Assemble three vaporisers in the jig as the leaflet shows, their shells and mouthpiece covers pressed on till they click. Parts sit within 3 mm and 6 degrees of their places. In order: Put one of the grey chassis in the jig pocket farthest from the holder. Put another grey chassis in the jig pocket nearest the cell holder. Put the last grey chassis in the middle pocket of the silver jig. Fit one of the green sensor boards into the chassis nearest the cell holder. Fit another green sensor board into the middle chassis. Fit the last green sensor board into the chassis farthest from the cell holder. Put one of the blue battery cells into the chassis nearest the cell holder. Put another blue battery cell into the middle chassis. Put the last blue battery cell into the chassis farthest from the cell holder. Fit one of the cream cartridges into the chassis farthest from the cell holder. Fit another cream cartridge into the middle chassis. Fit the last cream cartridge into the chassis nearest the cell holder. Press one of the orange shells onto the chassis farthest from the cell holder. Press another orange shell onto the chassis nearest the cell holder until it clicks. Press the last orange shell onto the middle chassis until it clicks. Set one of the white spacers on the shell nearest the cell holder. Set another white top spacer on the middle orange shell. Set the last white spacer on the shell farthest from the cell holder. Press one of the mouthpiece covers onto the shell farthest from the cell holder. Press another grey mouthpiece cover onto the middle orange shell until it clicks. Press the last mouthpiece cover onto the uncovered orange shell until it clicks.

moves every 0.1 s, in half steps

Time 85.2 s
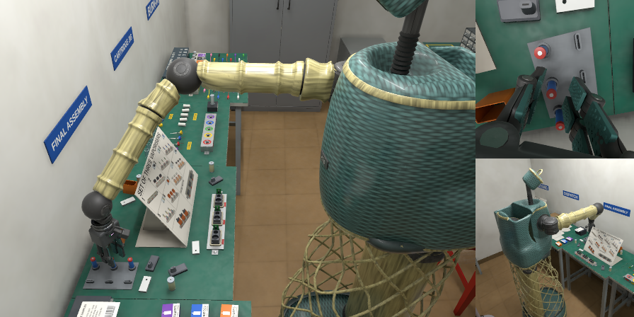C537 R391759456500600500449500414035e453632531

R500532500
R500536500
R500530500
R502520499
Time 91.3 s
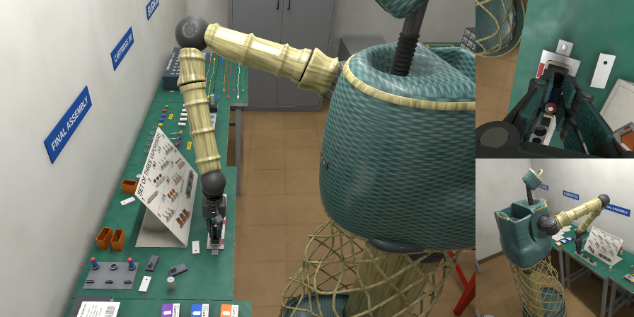C537 R475764488500600500400500501015e460605552

hold
R500500500500500500513
hold
hold
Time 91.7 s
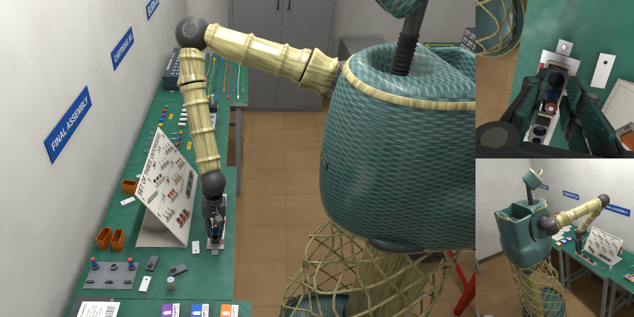C537 R475764488500600500400500501028e460605552

hold
hold
R502486499
R499468498
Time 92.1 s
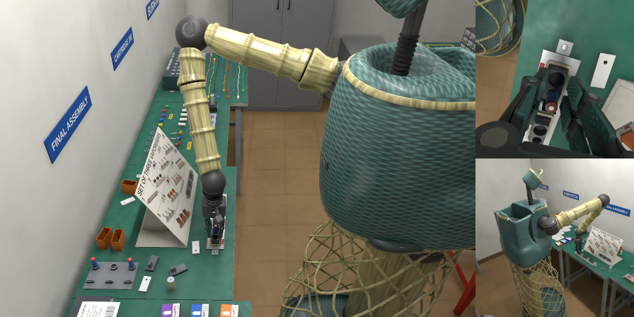C537 R475763488500600500400500501028e460604552

R485454489
R464450473500500500506
R443456458e506454466
R426464447e502472467
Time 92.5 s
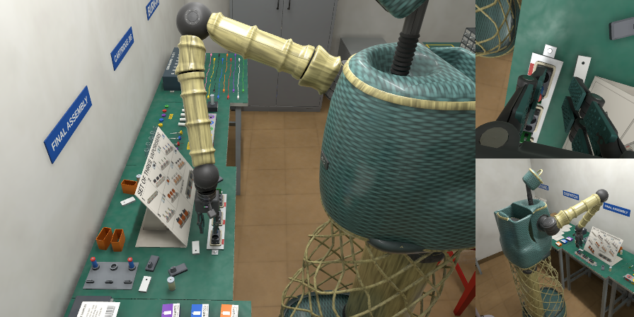C537 R470754485500600500400500501034e462594547

R417472442e498486467
R415478441e495500470
R415482441e492512475
R417484440e489520478
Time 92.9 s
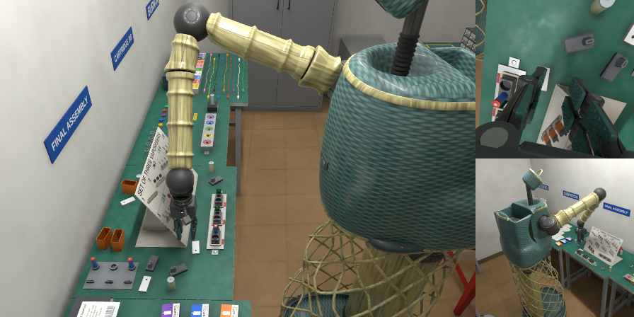C537 R450748471500600500400500501034e461594541

R415484441e489522477
R413486442e488528475
R414490444e487534473
R411496447e486538469
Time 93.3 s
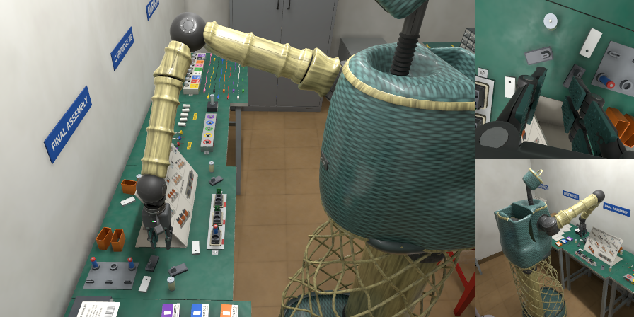C537 R430745458501600500400501501034e458600536

R412508461e485546474
R415522480e486552482
R422532494e489552487
R434536502e491550493
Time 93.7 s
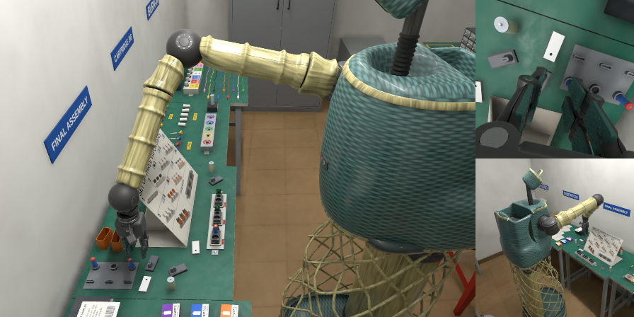C537 R412748453501600500400501501034e455611531

R450536504
R465538505
R480534504
R493530503
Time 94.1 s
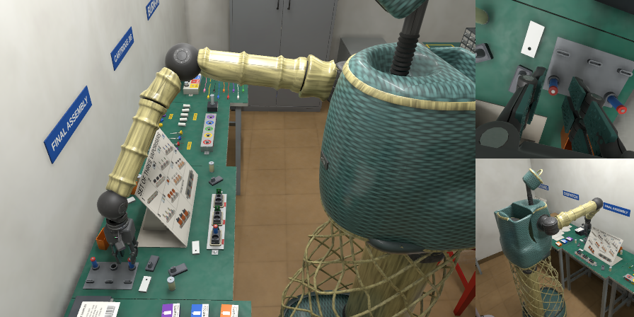C537 R403756454501600500400501501034e454620529

R498518501
hold
hold
R502502499
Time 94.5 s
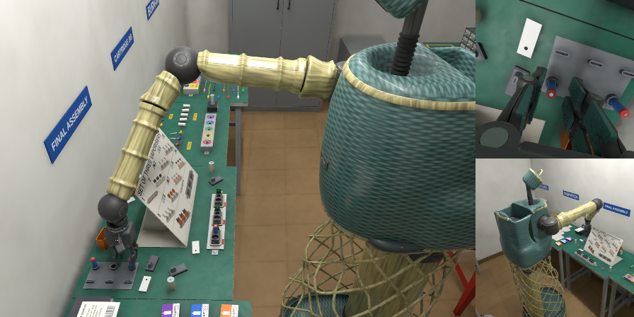C537 R403759454500600500400500501034e454622528

R502516499
R502528499
R500536500
R500534500e498528494
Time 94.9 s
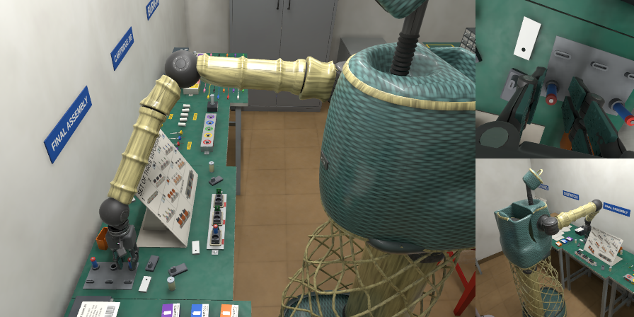C537 R403764453500600500400500501034e453625526

R502524499e498526501
R500510500e500512504
Re500500500
hold
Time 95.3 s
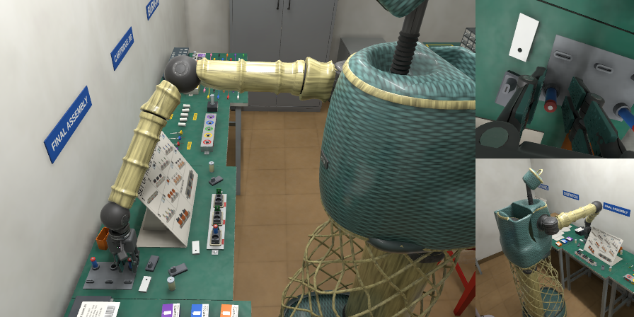C537 R403767454500600500400500501034e453628526

R502502499
R500500500500500500475
hold
hold
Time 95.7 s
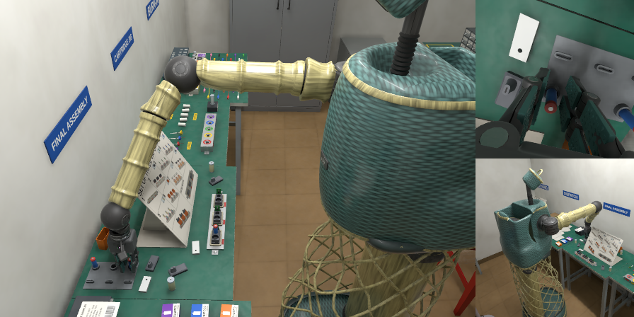C537 R403768454500600500400500501016e453629526

hold
R500498500
R500488500
R502476499
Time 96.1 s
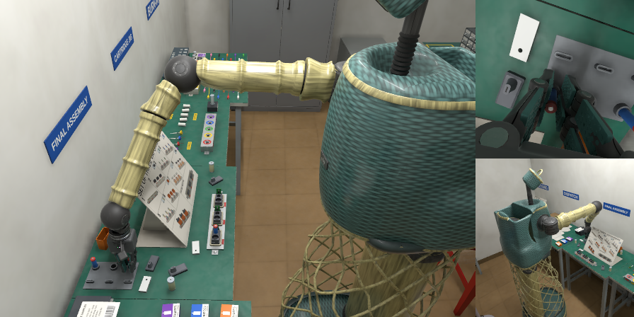C537 R403767454500600500400500501015e453628526

R508462499
R518452497
R542446497e507448517
R565444496
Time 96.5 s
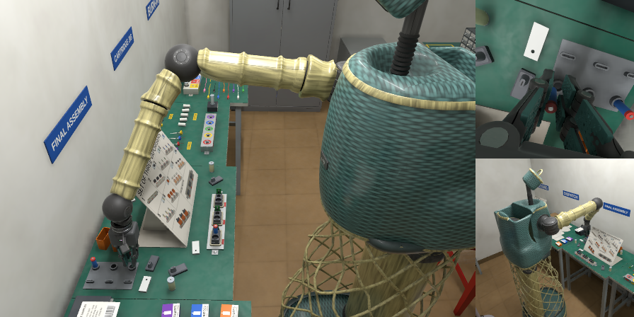C537 R406759453499600500400499501015e454618529

R582444502
R592450511e516426519
R594464532e517438532
R590478555e518446540
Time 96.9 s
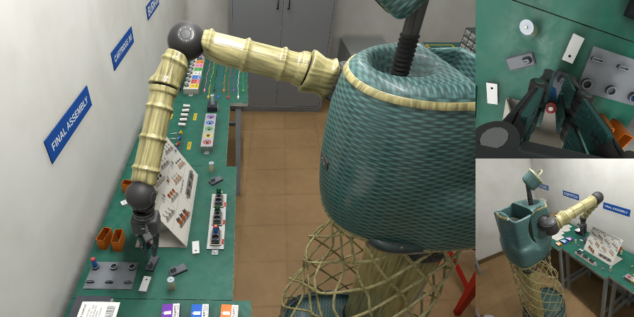C537 R427747456499600500400499501015e458602533

R583490570e518454547
R578498579e519462548
R573502583e520466550
R570502586e520472552
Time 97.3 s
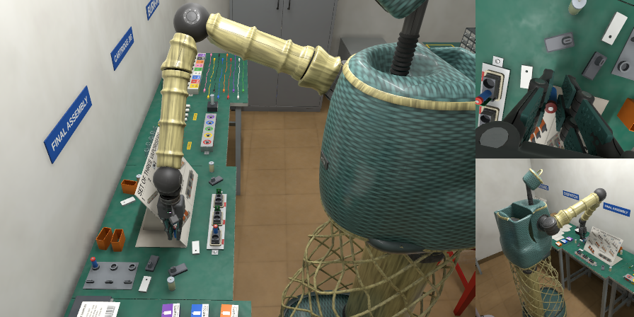C537 R444746472499600499400499501015e462593544

R568504587e520476552
R568506587e520482552
R568508585e520486557
R568508585e521492560
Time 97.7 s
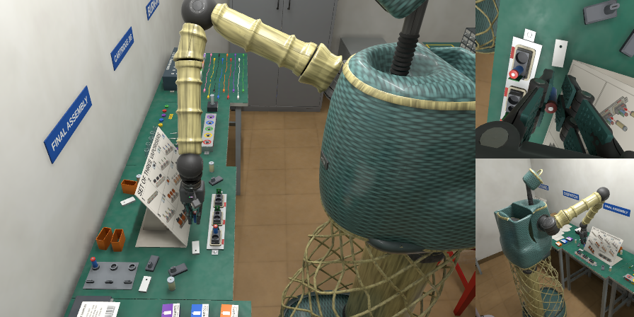C537 R457747489500600499400500501015e467588556

R564510580e522498562
R558512576e522506562
R550514567e520512557
R540518553e515518550
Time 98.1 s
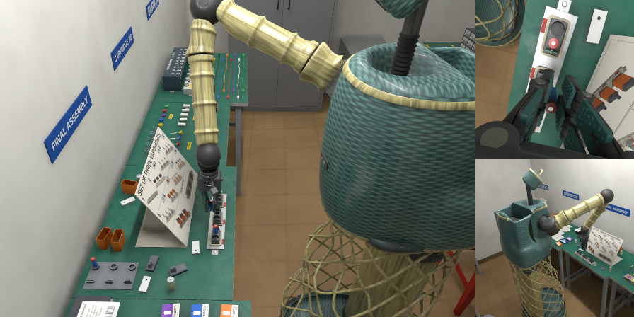C537 R472750508500600499400500501015e472589570

R526530533
R511538513
R503534501
R499524498
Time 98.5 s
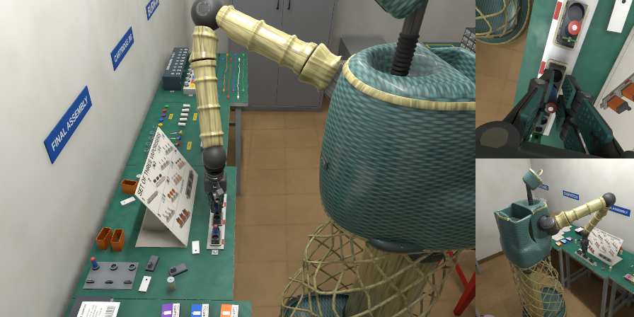C537 R476757512500600500400500501015e471596574

R502512499
hold
hold
R499500498
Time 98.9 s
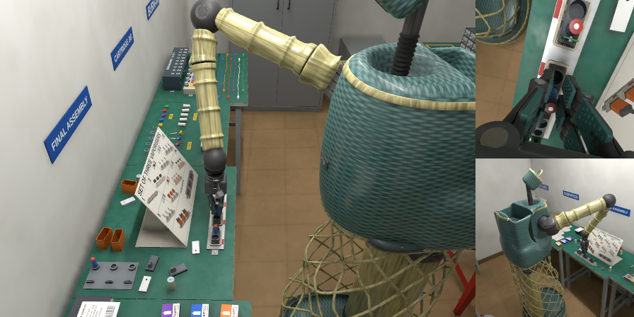C537 R476758512500600500400500501015e470598574

hold
hold
R501500502
R500502504
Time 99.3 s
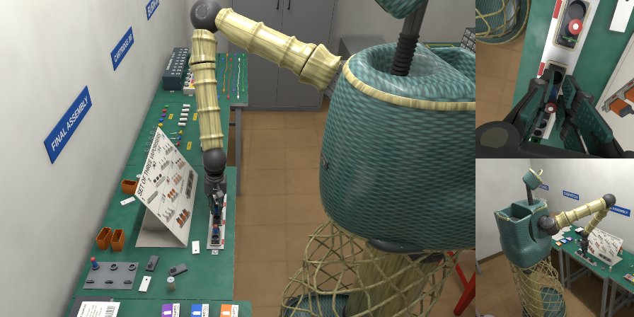C537 R476758512500600500400500501015e470598574

R499506503
R500508500
R500508500
R500508500
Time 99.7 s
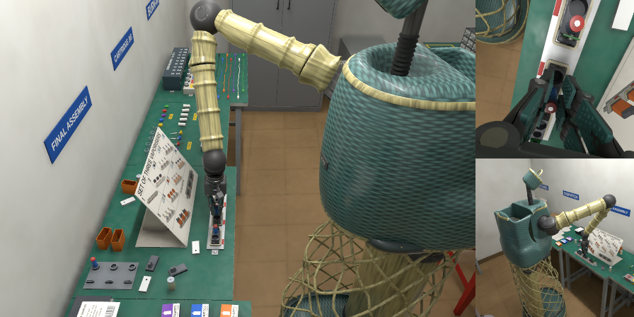C537 R476760513500600500400500501015e470599574

R500508500
R499510498
R500510500
R500510500
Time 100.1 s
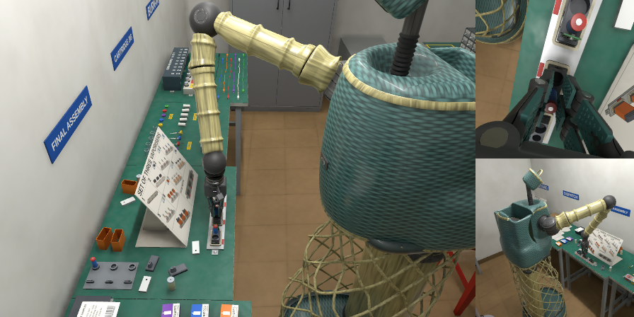C537 R475762513500600500400500501015e469601574

R502508499
R502508499
R499506498
R499504498
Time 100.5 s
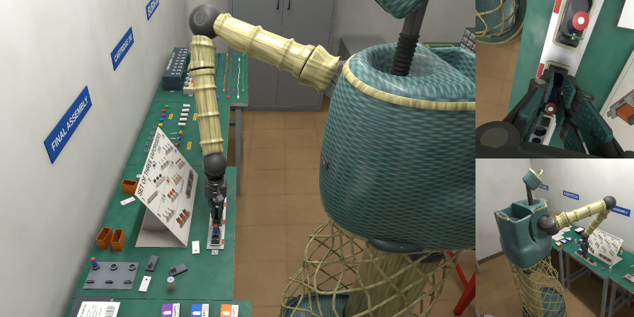C537 R476764513500600500400500501015e469603574

hold
R500504500
hold
R500500500500500500500
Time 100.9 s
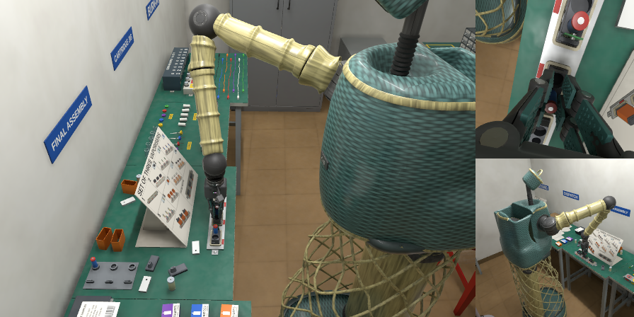C537 R476764513500600500400500501015e469603574

hold
hold
hold
hold
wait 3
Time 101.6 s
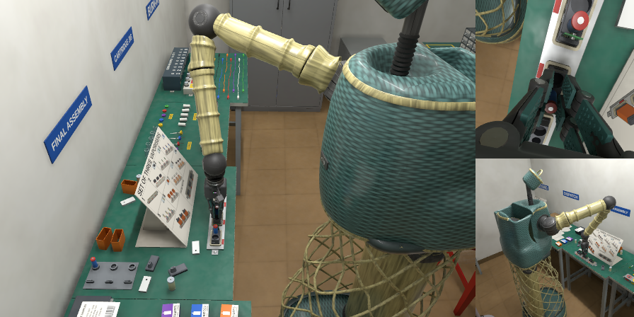C537 R476764513500600500400500501015e469603574

R500500500500500500513
hold
hold
hold
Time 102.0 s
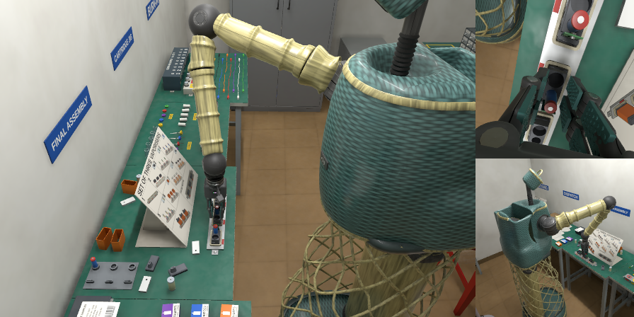C537 R475764513500600500400500501028e469603574

R501494497
R501476497
R495460493
R481452473
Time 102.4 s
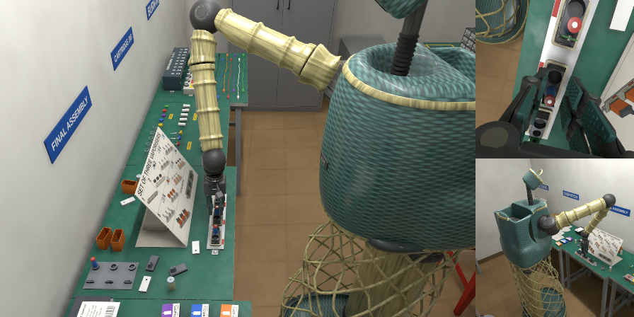C537 R475758512500600500400500501028e470598573

R463450450500500500506
R449454430e490456435
R442460422e488468432
R439464421e489476438
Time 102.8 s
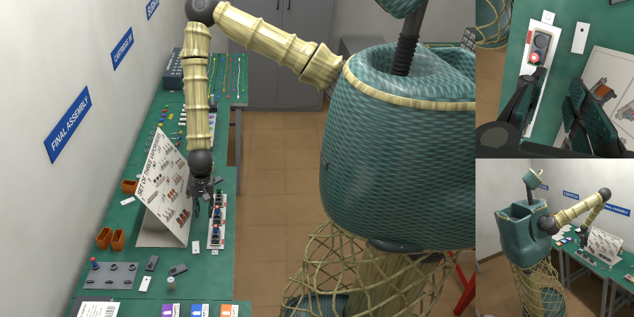C537 R463748497500600500400500501034e468588560

R436468420e489486444
R436470420e488494453
R434470420e488502459
R433472421e487508462
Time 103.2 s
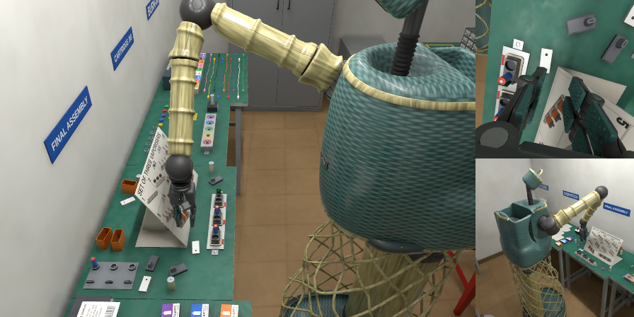C537 R449741479500600500400500501034e465587549

R431474422e487512462
R428476425e486518465
R425478428e484524465
R418484433e484528463
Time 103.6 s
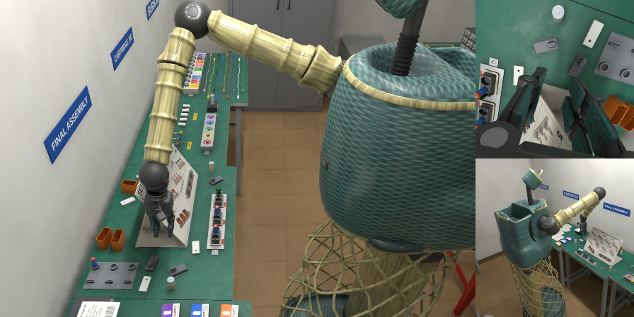C537 R432736463501600500400501501034e462591541

R412490440e482536466
R406500453e482546471
R401508466e482550471
R399518477e481560473
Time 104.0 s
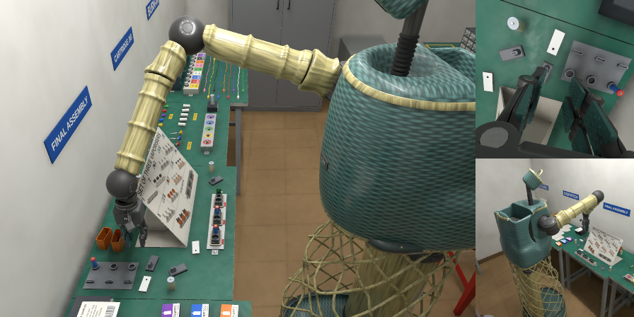C537 R411737454501600500400501501034e458601534

R397526484e482566477
R398534493
R399536499
R405538503
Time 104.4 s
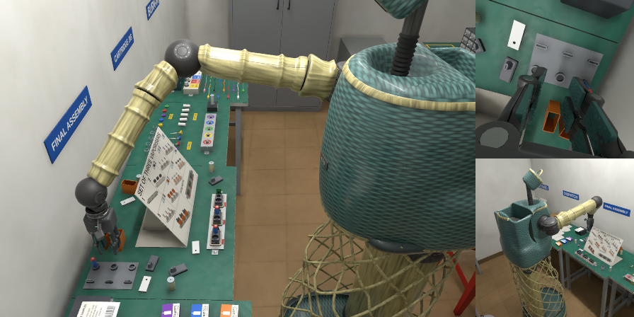C537 R389744453501600500400501501034e454616527

R415540503e491574471
R427540505
R441540508
R455540507
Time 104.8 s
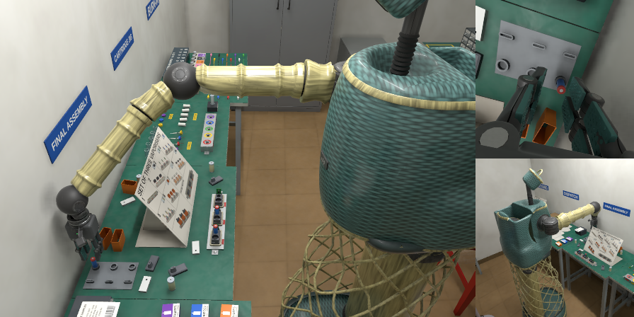C537 R376751453501600500400501501034e453631520

R470538505
R484532502
R494524502
R498514501
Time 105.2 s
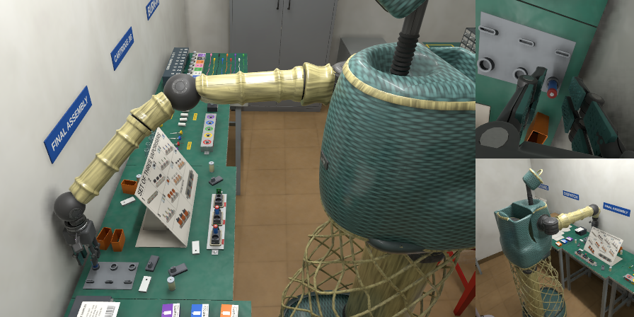C537 R371759454501600500400501501034e453639517

hold
hold
R502502499
R502514499
R502528499
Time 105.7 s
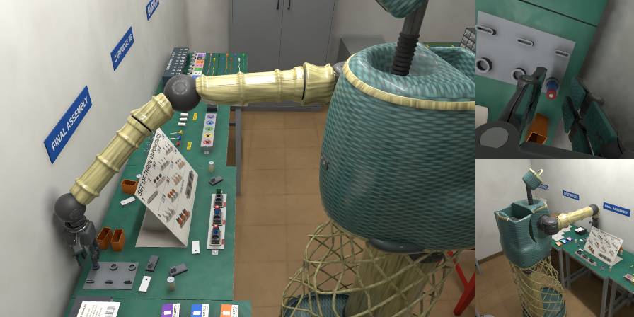C537 R371760454500600500400500501034e453640516

R502536499
R500536500
R500524500e503524501
R500512500e501516504
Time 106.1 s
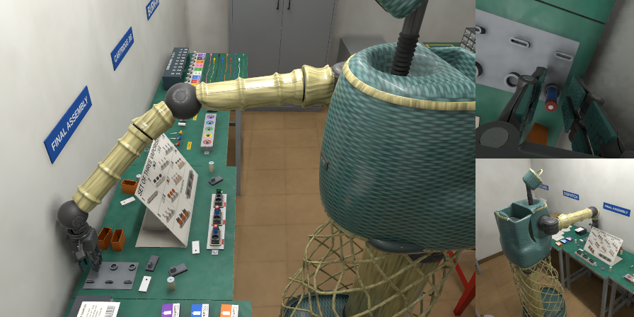C537 R371767454500600500400500501034e453646515

hold
R500498500
R502500499500500500475
hold
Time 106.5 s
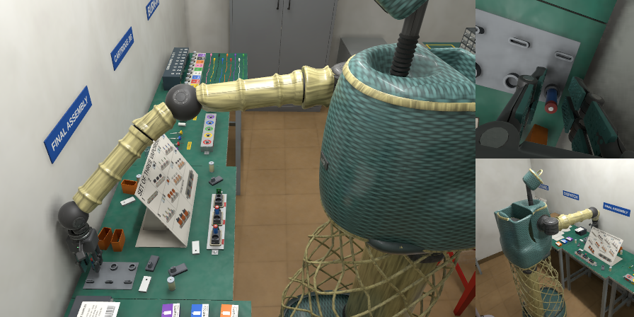C537 R371768454500600500400500501032e453647515

hold
R500498500
R500496500
R500488500
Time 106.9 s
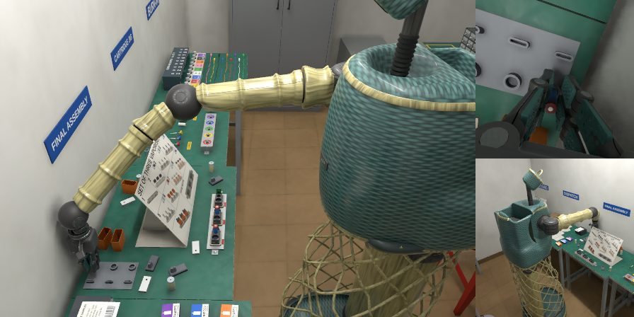C537 R371767454500600500400500501015e453647515

R502476499
R510462503
R520450507
R537438513
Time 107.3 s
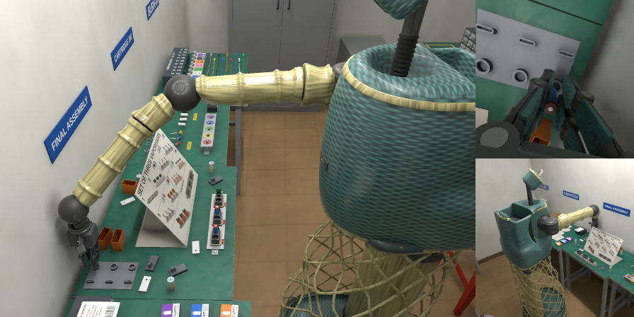C537 R373760455500600500400500501015e453638518

R557434519
R576432524e508404565
R586432527e514406568
R590436527e518410562
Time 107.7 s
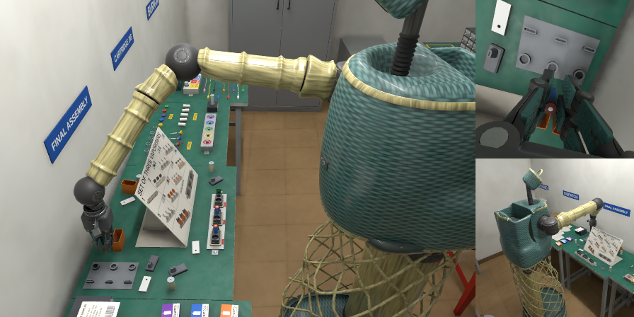C537 R386747459499600500400499501015e454617531

R594442526e522416556
R597446522e523422549
R602450520e526422539
R604458519e526428535
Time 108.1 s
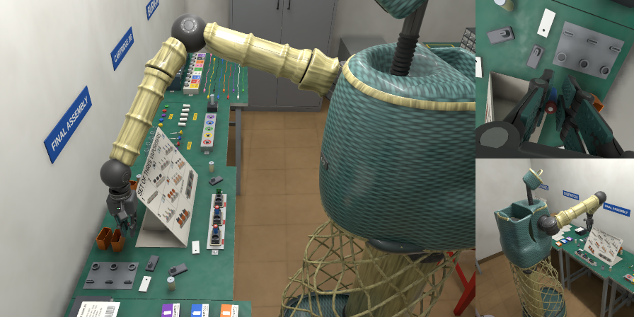C537 R409734465499600500400499501015e460599542

R607468516e526438528
R605486528e524450529
R602500542e523460532
R592512559e521470537
